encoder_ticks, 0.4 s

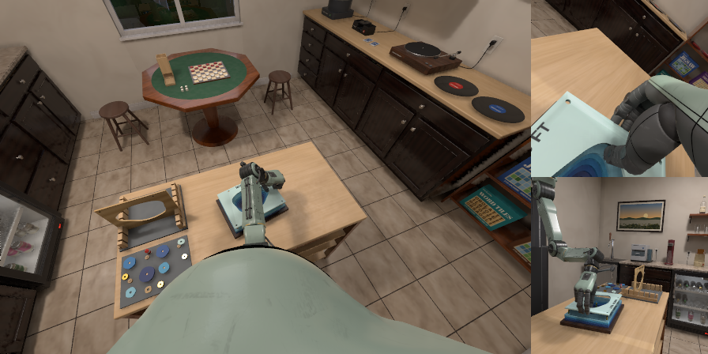R joints 2 20 74 -34 -79 69, 665 -128 87, 1 0 -100, 37 -93 0, 32, tips 20 28 149, 31 79 150, 8 80 149, -13 52 67. Torso joints 783. Base. Camera 103 -11 954, 59 -9 -81, -15 -99 0
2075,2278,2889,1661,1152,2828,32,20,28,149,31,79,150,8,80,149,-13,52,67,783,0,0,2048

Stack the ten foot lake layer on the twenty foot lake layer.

2076,2277,2888,1665,1154,2827,18,24,68,134,28,60,144,7,62,142,-13,51,68,783,0,0,2048
